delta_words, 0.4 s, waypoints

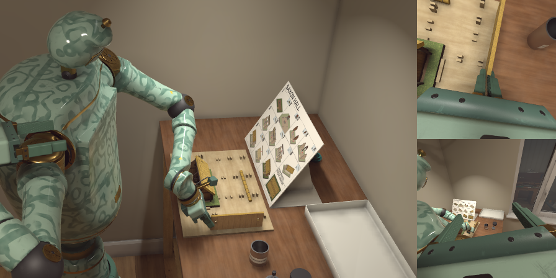R -287 652 930, 90 8 43, 44 -20 -88, 110. L 61 1228 1298, 49 87 7, 15 0 -99, 6. Base. Camera 1276, 3 57 82, 100 -5 0

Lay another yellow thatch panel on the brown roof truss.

R right 0 L left 25 up 89 away 24 tipaway 11 ccw 22 tipleft 4 close 6 B500500500
